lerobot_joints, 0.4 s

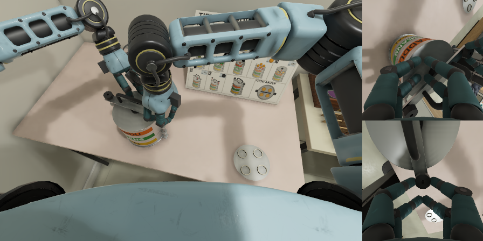R joints 97 10 -90 109 -83 89 -50, 327 48 194, 0 -1 -100, 86 -52 1, 21, tips 18 -18 130, 19 19 131, -19 6 127, -19 -6 127. L joints 93 47 -97 93 -57 89 -99, 420 150 175, -42 -32 -85, -68 -51 52, 4, tips 19 10 131, 19 -10 131, -19 -10 131, -19 10 131. Torso joints 676. Base. Head 0 63. Camera 116 1 575, 45 0 -89, 0 -100 0
{"right_j1.pos": 97.0, "right_j2.pos": 10.0, "right_j3.pos": -90.0, "right_j4.pos": 108.8, "right_j5.pos": -83.2, "right_j6.pos": 89.4, "right_j7.pos": -50.1, "right_grip.pos": 19, "right_thumb_x.pos": 18.1, "right_thumb_y.pos": -18.1, "right_thumb_z.pos": 130.2, "right_index_x.pos": 18.6, "right_index_y.pos": 19.0, "right_index_z.pos": 130.8, "right_middle_x.pos": -18.6, "right_middle_y.pos": 5.7, "right_middle_z.pos": 127.0, "right_ring_x.pos": -18.6, "right_ring_y.pos": -6.3, "right_ring_z.pos": 126.7, "left_j1.pos": 92.8, "left_j2.pos": 46.8, "left_j3.pos": -97.1, "left_j4.pos": 92.9, "left_j5.pos": -57.2, "left_j6.pos": 89.1, "left_j7.pos": -98.8, "left_grip.pos": 3, "left_thumb_x.pos": 18.6, "left_thumb_y.pos": 10.0, "left_thumb_z.pos": 131.3, "left_index_x.pos": 18.6, "left_index_y.pos": -10.0, "left_index_z.pos": 131.1, "left_middle_x.pos": -18.6, "left_middle_y.pos": -10.0, "left_middle_z.pos": 131.1, "left_ring_x.pos": -18.6, "left_ring_y.pos": 9.7, "left_ring_z.pos": 130.8, "t1.pos": 675.5, "forward.pos": 0.0, "left.pos": 0.0, "turn_left.pos": 0.0, "pan.pos": 0.0, "tilt.pos": 62.9}

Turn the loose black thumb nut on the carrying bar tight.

{"right_j1.pos": 98.7, "right_j2.pos": 7.2, "right_j3.pos": -91.0, "right_j4.pos": 107.4, "right_j5.pos": -81.5, "right_j6.pos": 87.7, "right_j7.pos": 1.2, "right_grip.pos": 6, "right_thumb_x.pos": 18.2, "right_thumb_y.pos": -5.6, "right_thumb_z.pos": 125.5, "right_index_x.pos": 18.6, "right_index_y.pos": -0.9, "right_index_z.pos": 122.9, "right_middle_x.pos": -18.6, "right_middle_y.pos": -0.8, "right_middle_z.pos": 124.2, "right_ring_x.pos": -18.6, "right_ring_y.pos": -0.1, "right_ring_z.pos": 122.9, "left_j1.pos": 92.5, "left_j2.pos": 46.8, "left_j3.pos": -97.3, "left_j4.pos": 93.0, "left_j5.pos": -57.4, "left_j6.pos": 88.7, "left_j7.pos": -99.0, "left_grip.pos": 9, "left_thumb_x.pos": 18.8, "left_thumb_y.pos": 10.4, "left_thumb_z.pos": 131.5, "left_index_x.pos": 18.6, "left_index_y.pos": -15.7, "left_index_z.pos": 133.2, "left_middle_x.pos": -18.6, "left_middle_y.pos": -22.9, "left_middle_z.pos": 135.0, "left_ring_x.pos": -18.6, "left_ring_y.pos": 10.1, "left_ring_z.pos": 131.0, "t1.pos": 675.3, "forward.pos": -0.1, "left.pos": -0.1, "turn_left.pos": 0.0, "pan.pos": -0.1, "tilt.pos": 62.8}
